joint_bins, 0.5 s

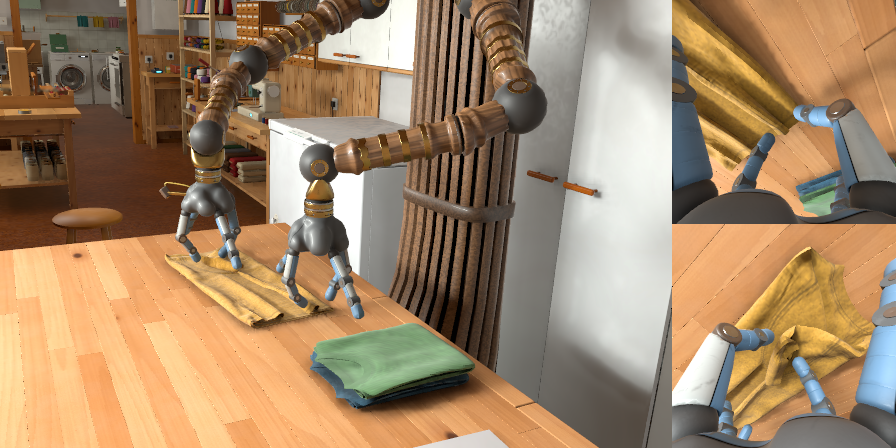R joints 5 65 -96 57 71 -72 -126, 737 67 898, 0 0 -100, -100 -5 0, 46, tips 0 -33 179, 146 0 158, 0 33 179, -146 0 158. L joints 66 61 -106 89 60 -76 34, 636 407 891, 0 0 -100, -100 -5 0, 46, tips 0 33 179, 146 0 157, 0 -33 179, -145 0 158. Torso joints 544. Base. Camera 1319 1535 1440, -52 -81 -28, -85 53 3

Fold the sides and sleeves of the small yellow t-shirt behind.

133 128 125 140 121 130 138 60 128 128 128 128 128 128 128 128 128 128 128 128 132 127 127 134 123 132 131 61 128 128 128 128 128 128 128 128 128 128 128 128 128 128 128 128
